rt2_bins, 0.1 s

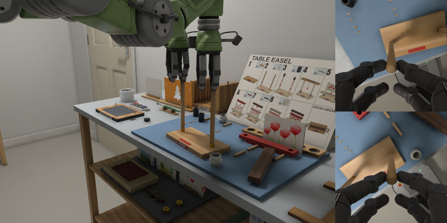R 506 -45 224, 0 0 -100, -61 -80 0, 11, tips 18 -12 147, 18 15 147, -18 13 146, -18 -11 147. L 523 109 225, 0 0 -100, -41 -91 0, 11, tips 19 13 147, 18 -14 147, -18 -11 146, -18 11 146. Base. Camera -61 -593 381, 58 76 -29, 79 -62 -2

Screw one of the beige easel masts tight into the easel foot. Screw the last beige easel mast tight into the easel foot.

0 129 129 128 128 128 108 255 128 130 127 128 126 127 128 125 127 128 131 127 129 129 128 128 128 108 255 128 126 127 128 130 127 128 130 127 128 126 127 128 128 128
